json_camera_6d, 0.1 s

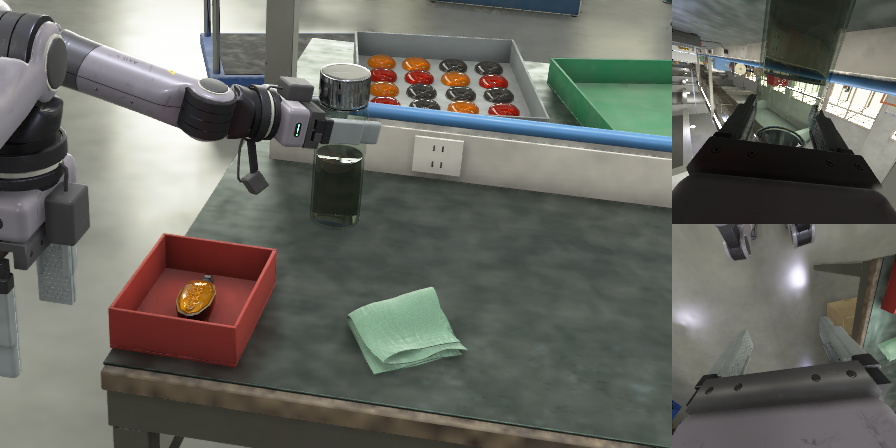R -231 73 847, -6 89 45, 18 -44 88, 94. L 24 -134 1448, 86 1 51, -46 -44 77, 72. Camera 1441, 6 -89 -45
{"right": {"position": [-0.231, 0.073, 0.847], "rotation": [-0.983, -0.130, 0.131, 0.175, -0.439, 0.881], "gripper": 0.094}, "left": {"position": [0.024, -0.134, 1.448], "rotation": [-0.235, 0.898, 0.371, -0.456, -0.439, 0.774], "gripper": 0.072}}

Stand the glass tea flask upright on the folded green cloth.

{"right": {"position": [-0.232, 0.073, 0.846], "rotation": [-0.983, -0.129, 0.131, 0.175, -0.440, 0.881], "gripper": 0.094}, "left": {"position": [0.027, -0.153, 1.431], "rotation": [-0.231, 0.900, 0.370, -0.453, -0.436, 0.778], "gripper": 0.061}}
